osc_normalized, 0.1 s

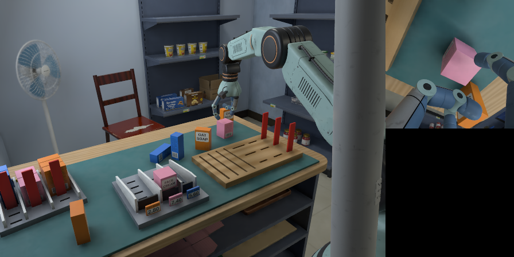R 609 -195 965, 1 0 -100, 100 2 1, 61, tips 0 28 102, 38 22 147, -37 22 147. Base. Camera -195 536 1378, 76 -52 -40, -57 -82 -3

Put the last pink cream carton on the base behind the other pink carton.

[0.003, 0.005, -0.025, 0.000, 0.000, 0.000, 0.14, 0.000, 0.000, 0.000, 0.000, 0.000, 0.000, 0.000, 0.000, 0.000, 0.000, 0.000, 0.000]
